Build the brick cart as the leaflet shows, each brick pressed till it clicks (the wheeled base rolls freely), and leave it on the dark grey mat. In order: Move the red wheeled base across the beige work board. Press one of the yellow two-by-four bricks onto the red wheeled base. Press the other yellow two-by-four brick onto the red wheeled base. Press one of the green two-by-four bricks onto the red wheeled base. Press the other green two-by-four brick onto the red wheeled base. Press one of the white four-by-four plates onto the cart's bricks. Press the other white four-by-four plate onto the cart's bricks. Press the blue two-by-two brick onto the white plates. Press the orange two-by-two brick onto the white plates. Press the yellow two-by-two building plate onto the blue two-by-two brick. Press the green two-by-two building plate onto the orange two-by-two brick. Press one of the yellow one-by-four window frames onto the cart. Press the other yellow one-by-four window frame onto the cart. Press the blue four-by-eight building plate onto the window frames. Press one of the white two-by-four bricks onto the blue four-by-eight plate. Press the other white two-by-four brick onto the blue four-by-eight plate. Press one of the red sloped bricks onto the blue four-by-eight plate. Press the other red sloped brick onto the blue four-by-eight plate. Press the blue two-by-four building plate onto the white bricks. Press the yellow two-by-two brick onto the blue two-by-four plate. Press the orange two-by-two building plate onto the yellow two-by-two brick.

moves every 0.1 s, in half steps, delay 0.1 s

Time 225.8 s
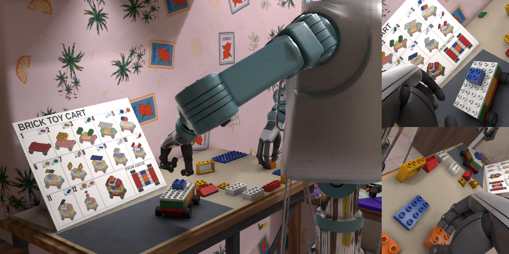C514 R562641696500600500433500426025t516526624i523567625m506567625e624543728 L487615587500600500573499432017t517476606i517431608m506456574e505552498

R479446475500510500500 L480456454
R468442457500518500500 L476446443
R458452444500522500500 L478448444
R450456435498526499500 L478452447
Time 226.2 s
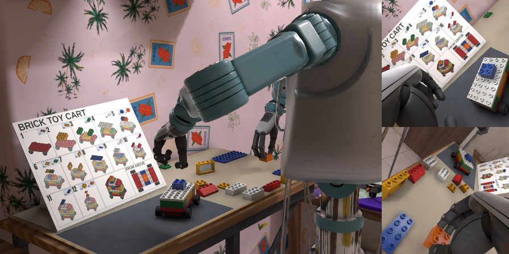C514 R557632689500600500427500432025t516526624i523567625m506567625e625540728 L483607577500600500573500432017t517476606i517431608m506456574e510545491

R441452426498526499500 L479456453
R433446420499528502500 L483462461
R428442413499530502500 L490478480
R427442412499532502500 L498494493
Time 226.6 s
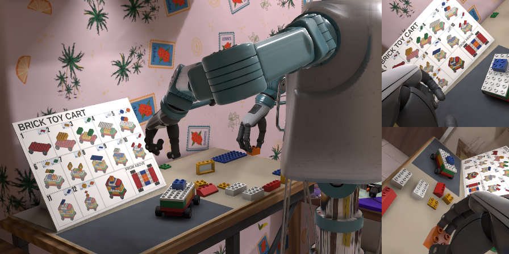C514 R544621673500600499415500447025t516526624i523567625m506567625e618545729 L480598568500600500573500432017t517476606i517431608m506456574e517536483

R425442411499532502500
R425446408499530502500e375564465
R423456404500530500500e358562447
R423472401500530500500t503535486e359562424 L499500502502500501500
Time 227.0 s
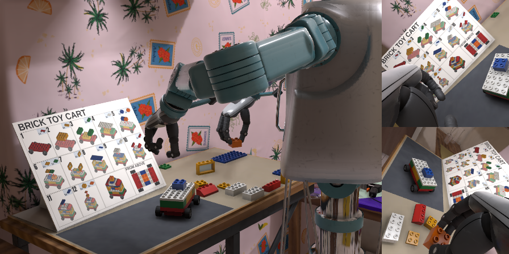C514 R528609654499600499406499467025t516526624i523567625m506567625e597558724 L480598568500600500573499432017t517476606i517431608m506456574e518536482

R421492400500530500500e369560405
R421510400499530502500e385554391
R421520397499530502500e401544384
R421524397500528500500e414532376
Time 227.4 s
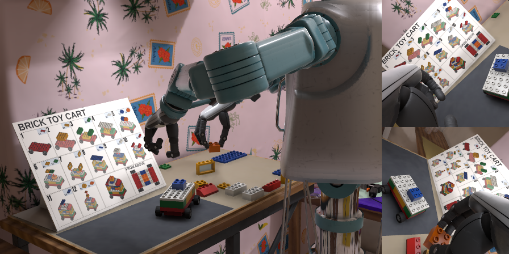C514 R511608633499600498401499489025t515526624i523567625m506567625e569571706 L480598568500600500573500432017t517476606i517431608m506456574e518536482

R422526398500528500500e421512377
R424526402500528503500e434504380
R430524412500526503500e447494387
R440524425499522502500e454478403
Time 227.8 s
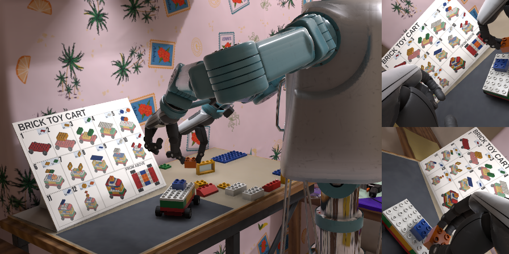C514 R494613612499600499400499510025t515526624i523567625m506567625e552574680 L480598568500600500573500432017t517476606i517431608m506456574e518536482

R455532447499518502500e467476428
R472534468499514502500e484490449
R487524487500508500500
L500500500
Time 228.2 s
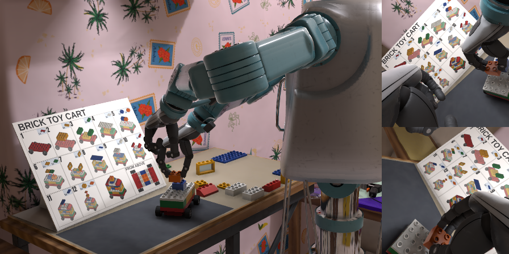C514 R486619601498600498403499523025t515526624i523567625m506567625e544571663 L479598568500600500573500432017t517476606i517431608m506456574e518536482

hold
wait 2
R500500500
R500502500
R501506498498502499500
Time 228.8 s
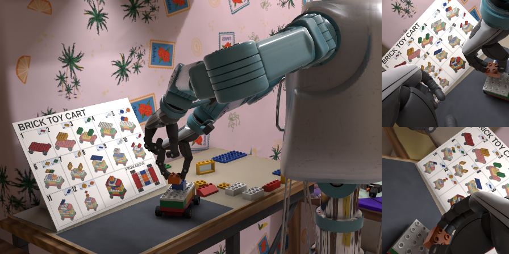C514 R486619601498600499403499523025t515526624i523567625m506567625e545571662 L479598568500600500573500432017t517476606i517431608m506456574e518535482

R501512498497502498500
R500520500t502535485
R500524500
R502520501
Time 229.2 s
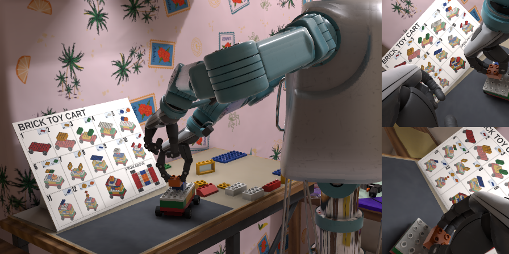C514 R486622601499600497403500524025t515526624i523567625m506567625e545572662 L479598568500600500573500432017t517476606i517431608m506456574e518535482

R503512502
R502508504
R500508503
R499508504
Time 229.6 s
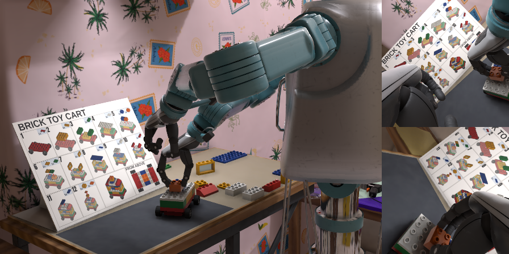C514 R486625601499600497403500524025t514527624i523566625m506567625e546573662 L479598568500600500573500432017t517476606i517431608m506456574e518535482

R498508503
R499510502
R500514500
R502518501
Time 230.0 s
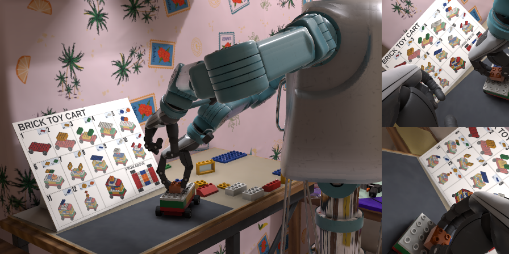C514 R486626602499600497403500524025t514527624i523567625m506567625e546574662 L480598568500600500573500432017t517476606i517431608m506456574e518535482

R500520503
R500516503
R500514503
R500508503
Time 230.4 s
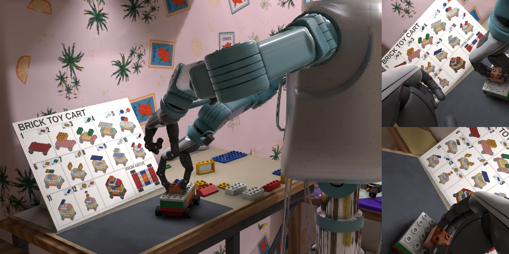C514 R486627602499600497403499524025t515526624i523566625m506567625e547574661 L480598568500600500573500432017t517476606i517431608m506456574e518535482

R502502504
hold
hold
hold
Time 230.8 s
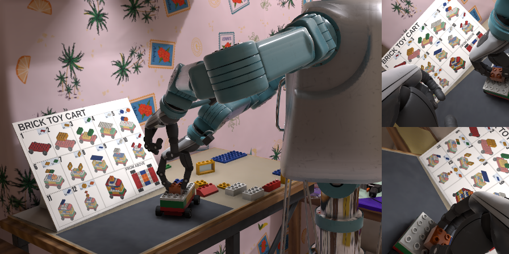C514 R486627602499600497403500524025t515526624i523566625m506567625e547574662 L479598568500600500573500432017t517476606i517431608m506456574e518536482

hold
Rt501518495i499490497m500492497 Li500499500
Rt500501500i500499500m500499500
Rt500499500i500501500m500501500
Rt500499500i500502500m500501500
Rt500499500i500502500m500502500
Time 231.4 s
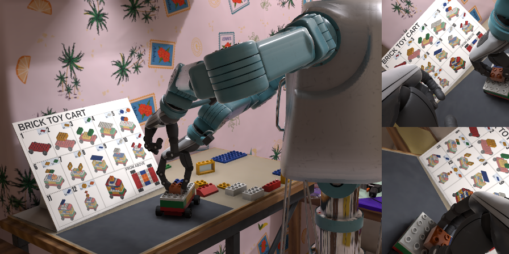C514 R486627602499600497403500524028t515524624i523568626m506568625e547574662 L479598568500600500573500432017t517476606i517430608m506456574e518535482

R500502500t500498500i500502500m500503500
Rt500492500i500508500m500508500
Rt500493500i500506500
Rt500496500m501504500
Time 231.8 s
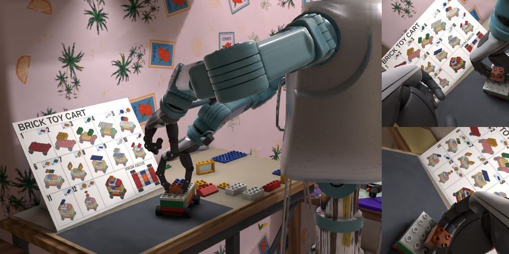C514 R486627602499600497403500524034t515522624i523571626m506572625e547574662 L479598568500600500573500432018t517476606i517430608m506456574e518535482

hold
hold
Ri501500500
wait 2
R505486507 L507506513500504500500
R511462519500498500500 L519518538500510500500
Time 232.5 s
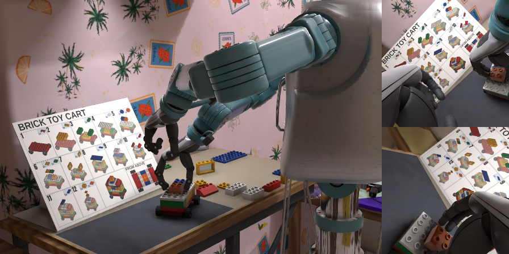C514 R486627602499600497403500524043t515518624i524575626m507576625e547574662 L479598568500600500573500432018t517476606i517430608m506456574e518535482

R521456545500496500500e499486560 L532530566500518500500
R538470578501492498500e515490591 L540538588500524500500e441544558
R550486601503492500500e535496611 L547542598500526500500e437550573
R557492609501492498500e549496615 L549542602499528502500
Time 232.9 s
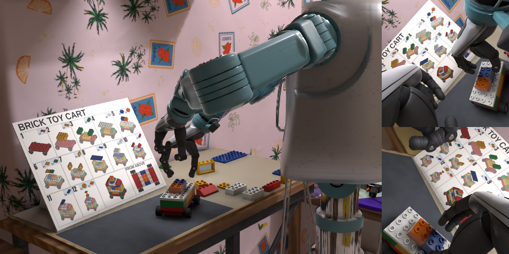C514 R491620611499600498402500521043t515518624i524575626m507576625e548573674 L486604580500600500564500423018t517476606i517430608m506456574e510542490

R557494611501492498500e559490615 L551546604500530500500
R557492611501492498500e567482612 L550544605500530500500
R559494613501492498500e577476606 L551546604500530500500
R559494613501494498500e586468601 L551546604500530500500
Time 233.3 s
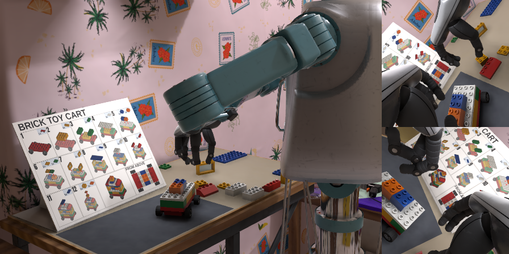C514 R503618634499600498401499515043t515518624i524575626m507576625e560571698 L496613602500600500547500412018t517476606i517430608m506456574e498554509

R557494611501494498500e595460593 L551544604501528498500
R556492610501492498500e602452583 L551544604502528501500
R555494605501494498500e602450570 L549544602502530501500
R551494596501494498500 L549544602500530500500
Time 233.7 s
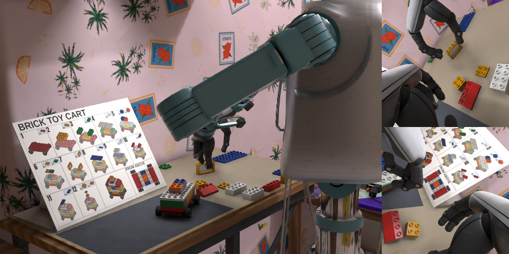C514 R515617658499600499400500509043t515518624i524575626m507576625e580563718 L507623624500600499527499404018t517476606i517430608m506456574e494564531

R543494582501494498500 L545540594501528498500
R535496568500496500500 L540536582503528500500
R524498547500498500500 L530538562502524501500
R511500521 L519546540500516500500
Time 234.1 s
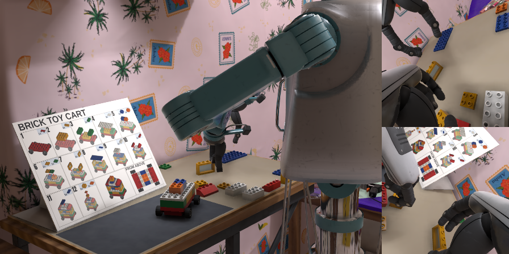C514 R525616676500600500400500506043t515518624i524575626m507576625e599553727 L517632644500600499506499400018t517476606i517430608m506456574e496569552

L510542520501508498500
L502522507503504500500
hold
hold
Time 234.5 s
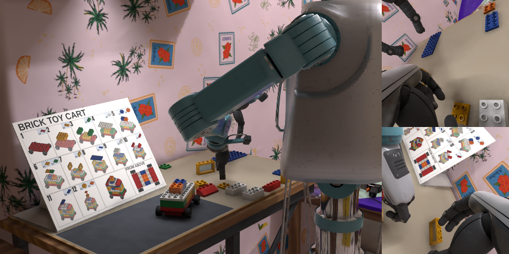C514 R526616678500600500400500505043t515518624i524575626m507576625e602551728 L519639650500600500497500400018t517476606i517430608m506456574e499572559

hold
L503518500
L504534501
L504536501e510508510
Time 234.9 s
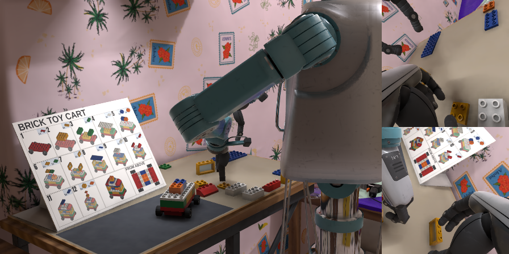C514 R526616678500600500400500505043t515518624i524575626m507576625e602551728 L520642650500600500497500400018t517476606i517430608m506456574e500572559

L502526501e505504509
L500514500e503504505
L500506500e503504502
Le502500501
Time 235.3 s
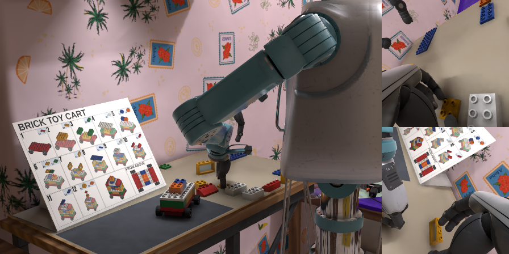C514 R526616678500600500400500505043t515518624i524575626m507576625e602551728 L520646650500600500497500400018t517476606i517430608m506456574e501574560

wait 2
Lt500495500i500505500
hold
Li500505500
Lt500498498i500503498
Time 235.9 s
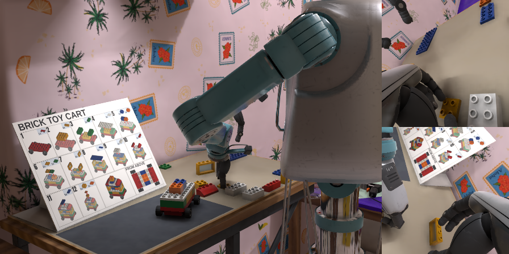C514 R526616678500600500400500505043t515518624i524575626m507576625e602551728 L520646651500600500497500400015t517474607i517432608m506456574e501574560

Lt501497498i501504498m500500498
hold
Lt501496499m500500497
Lt500495499i500505499
hold
Lt500493498i501506498m500500498
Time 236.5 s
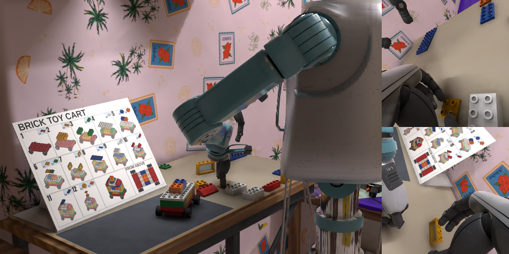C514 R526616678500600500400500505043t515518624i524575626m507576625e602551728 L520646651500600500497500400015t517474607i517433608m506456571e501574560

hold
Lt500492497i501507497m500500498
hold
L500498497t501491497i502508497m500500499
L491476488498496499500t501490496i502509496m500500499
L480450477498488499500
L462446455500478500500
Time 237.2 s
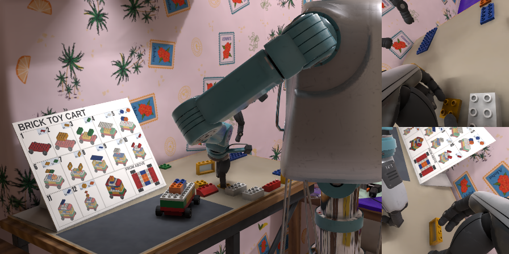C514 R526616679500600500400500505043t515518624i524575626m507576625e602551728 L519644649500600500498500400015t517474607i518433608m506456569e500573559

L446454432500470500500t501488496i501511496m500500498
L436458416498466499500
L431458410498468499500t501487495i502512495
L429458409500470497500
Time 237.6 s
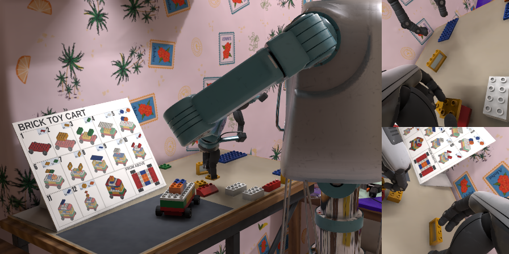C514 R526616678500600500400500505043t515518624i524575626m507576625e602551728 L509634636501600500518500402014t517474607i517433608m506456567e497570543

L430458412500470497500t501486494i502513493e494460411
L436460419498472499500e498458422
L444468428498476499500t501485494i502514493m500499499e504466434
L456488445500478500500e509482453
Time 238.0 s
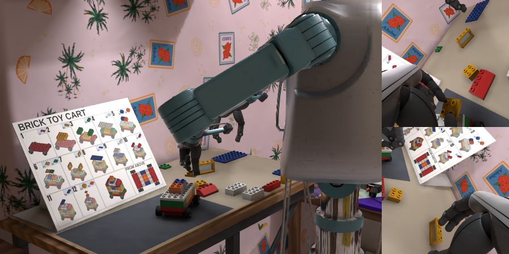C514 R526616678500600500400500505043t515518624i524575626m507576625e602551728 L495625618502600500539499408014t517474607i517433608m506456566e495562524

L471506462500482500500t502484493i503515492m500499498
L486510482498490499500
L495506493497496500500t502483492i503516492
hold
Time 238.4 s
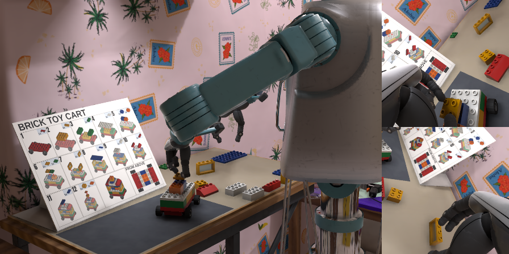C514 R526616678500600500400500505043t515518624i524575626m507576625e602551728 L488624609503600500551499414015t517474607i517433608m506455565e497560516

L502500501t502482491i503517491m500500499
hold
L499502502502498501500
L498504503502496501500
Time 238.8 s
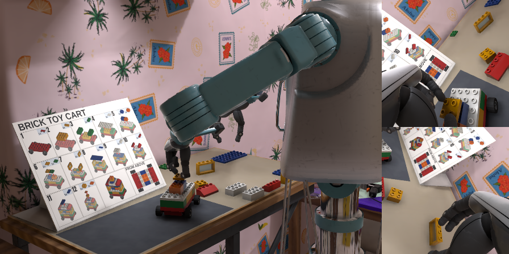C514 R526616678500600500400500505043t515518624i524575626m507576625e602551728 L488624609502600499551498414015t517474607i517433608m506455564e497560517

L499506502502496501500
hold
L500504500
L497504500
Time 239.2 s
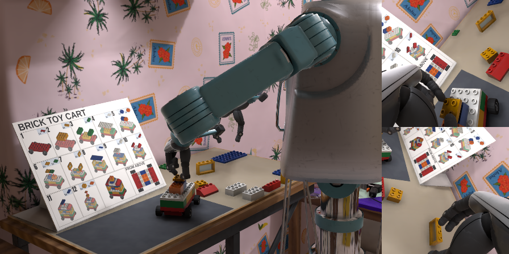C514 R526616678500600500400500505043t515518624i524575626m507576625e602551728 L488625609502600500553499415015t517474607i517433608m506455564e498561517

L497508500
L499512502
L500516500
L500520497498500499500
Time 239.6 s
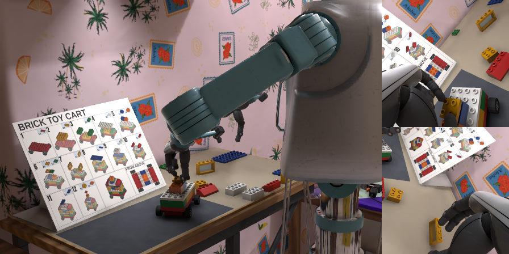C514 R526615678500600500400500505043t515518624i524575626m507576625e602551728 L487626610501600501553500415015t517474607i517433608m506455564e498562517

L500518497
hold
L499512494
L499504494
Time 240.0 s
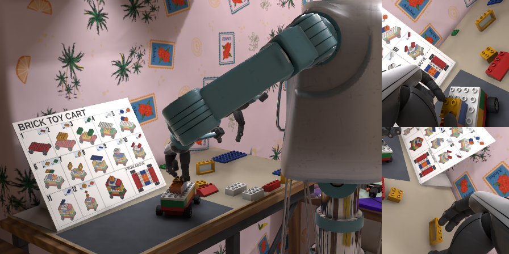C514 R526615678500600500400500505043t515518624i524575626m507576625e602551728 L487627610501600501553500415015t518474606i517433607m506455564e498562518

L501500496
L501500498500498500500
hold
hold
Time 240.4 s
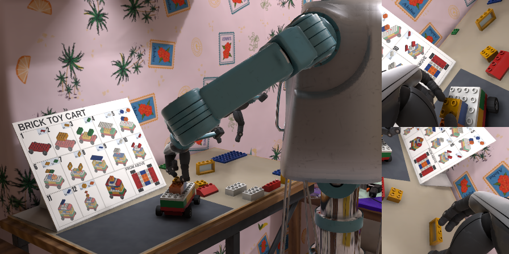C514 R526616678500600500400500505043t515518624i524575626m507576625e602551728 L487627610502600501553500415015t517474607i517433608m506455564e498562517

hold
hold
Rt501497501i499504501m499495498
Rt501488502i497514502m498480487
Rt500478501i495521501m499472471
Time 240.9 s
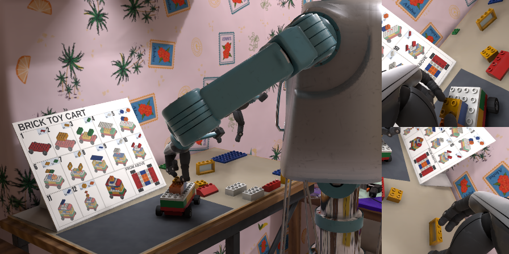C514 R526616678500600500400500505043t515517624i524576626m506575625e602551728 L487627610502600501553500415015t517474607i517433608m506455564e498562517

Rt500475498i495525497m500474456
Rt500481497i494517496m501486466
Rm501496479
Ri497505498m500499492
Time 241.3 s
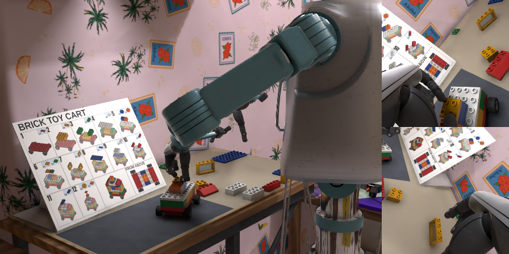C514 R526616678500600500400500505065t515492624i518601626m506544583e602551728 L487627610502600501553500415015t517474607i517433608m506455564e498562517

Rm500500496
Rm500500498
R496500502t500502501i500496501 Lt501485494i502513494m500500499
R473508512504498501500t500508501i500491501 Lt500495498i501505498m500500499
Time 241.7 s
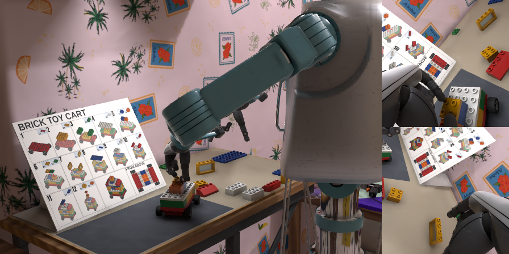C514 R526616678500600500400500505071t515488623i515604624m506543575e602551728 L487627610502600501553500415015t517474607i517433608m506455564e498562517

R444520522507494501500t500511501i500487501 Lt500501500i500499500m500500501
R417528531510492500500t500513501 Lt500502500m500500501
R399532538513492500500i500491492e427510483 Li500498500
R391536541514492501500t500506499i500490485
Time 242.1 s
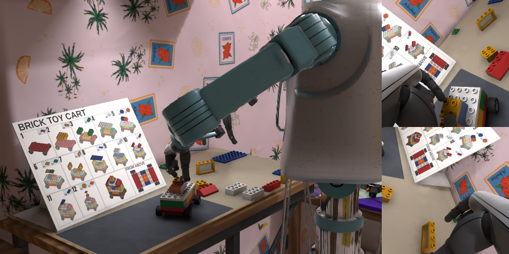C514 R515619683500600504400500502055t515498625i515591626m506544575e595554726 L487627610502600501553500415016t517475607i517432608m506455564e498562517

R390536543514492501500i501489483
R390538543514492501500t500504494i501490488 Lm500501503
R391536541516490502500t500509487i501490495 Lm500501506
R399534538516490502500t501511483i500497499e420508453 Lm500501507
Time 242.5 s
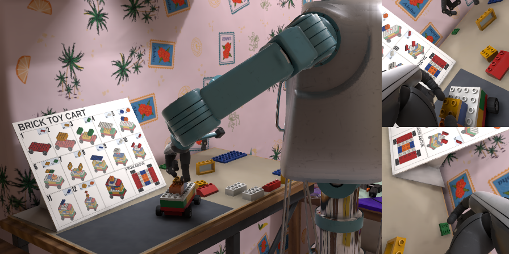C514 R492627692500599514400500496041t515505624i516577609m506544575e578556720 L487627610502600501553500415018t517476607i517431608m506455564e498562517

R413532533516490502500t500510486i500496500e429506452 L498496499m500500506
R437538525513494503500t501510493i500498500e447514454 L499476494500496500500m500500505
R463546514509496502500t499501501i500496499 L500456484500490500500
R485532506t500507499i501490497m500500497 L501454460499482502500
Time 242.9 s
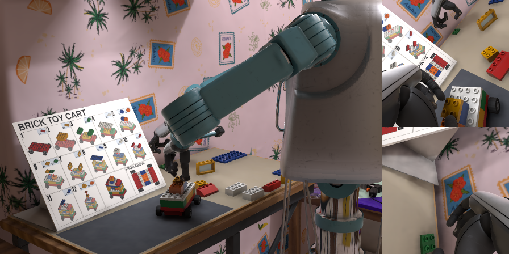C514 R474634700498597525401501489024t516518607i517571608m506544575e563558710 L487625609502600501554500416017t517476607i517431608m506456572e498562517

R496514502t500503499i500499500m500500499 L501464434499476502500
R500502500t501501498 L501476424499476502500
Rt501500499i500503501 L500484426499480502500
Rt501501500i500502501m500500501 L499490436500484500500
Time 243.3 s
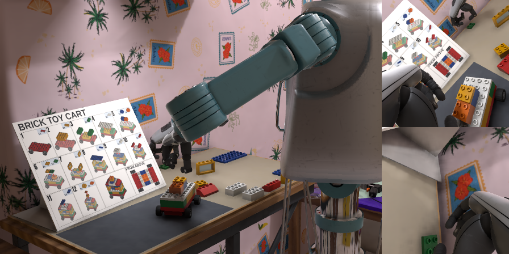C514 R472639700497596526401500488018t516523607i517568607m506543573e561560706 L487617597500600500566500425017t517476607i517431608m506456574e501557506

Ri500501500 L500494449500488500500
L501496470
hold
L500500500498498499500
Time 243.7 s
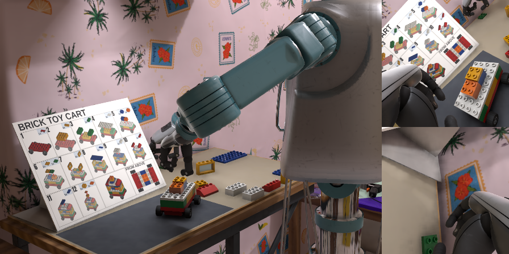C514 R472639700497596526401500488018t517523607i517570608m506543574e561561707 L487615587500600501573501431017t517476607i517431608m506456574e506553497

hold
hold
hold
R504518508
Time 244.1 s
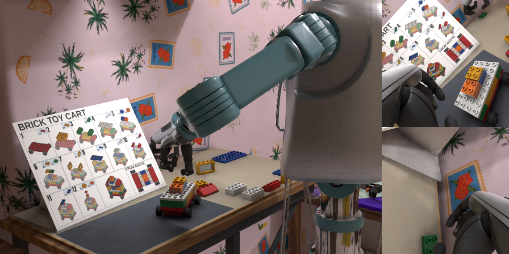C514 R472639701497596526401500489018t517523607i517570607m506543574e561561707 L487615587500600500573500432017t517476607i517431608m506456574e506553497

R505534517
R503536515
R501528511499498502500
R501516506
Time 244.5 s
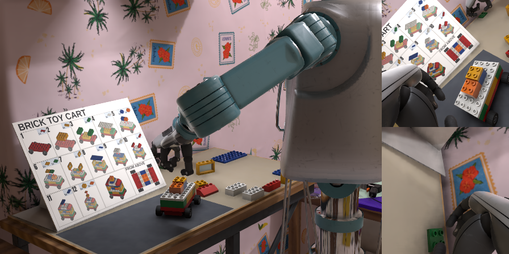C514 R473644703497597526401500489018t517523607i517570607m506543574e561563705 L487615587500600500573500432017t517476607i517431608m506456574e506553497

R500506503500500500500
hold
hold
Rt500503500i500497500
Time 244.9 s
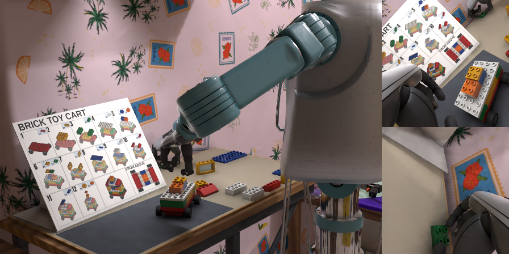C514 R473646704497597526401500488018t517523607i517570607m506543574e561564704 L487615587500600500573500432017t517476607i517431608m506456574e506553497

Rt500505500i500495500
hold
Rt500501500i500500501
Rt500505497i501494497m500500499
Rt501512495i502488494m500500497
